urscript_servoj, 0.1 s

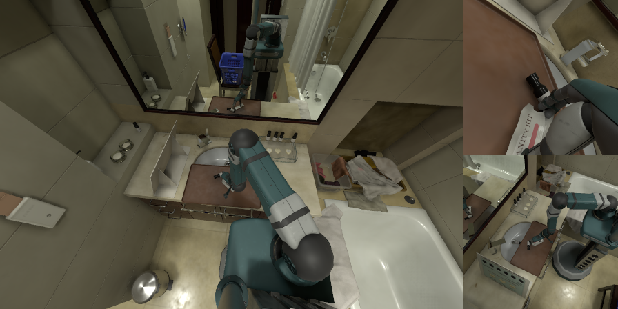R joints -34 73 111 -45 -12, 446 272 803, 14 -5 -99, 72 69 7, 73, tips 16 5 127, 21 96 126, 4 90 125. Torso joints 814. Base. Head 8 55. Camera 5 181 1755, 57 8 -82, 14 -99 0
servoj([-0.5952, 1.2819, 1.9305, -0.7898, -0.2038])
rq_move(62)
set_thumb([0.016, 0.005, 0.127])
set_index([0.021, 0.096, 0.126])
set_middle([0.004, 0.090, 0.125])
set_torso([0.814])
set_base([0.000, 0.000, 0.0000])
set_head([0.1404, 0.9587])

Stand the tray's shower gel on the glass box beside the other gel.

servoj([-0.5979, 1.3281, 1.8854, -0.7857, -0.2074])
rq_move(0)
set_thumb([0.014, -0.026, 0.117])
set_index([0.021, 0.100, 0.125])
set_middle([0.004, 0.126, 0.119])
set_torso([0.812])
set_base([0.000, 0.000, -0.0004])
set_head([0.1400, 0.9570])
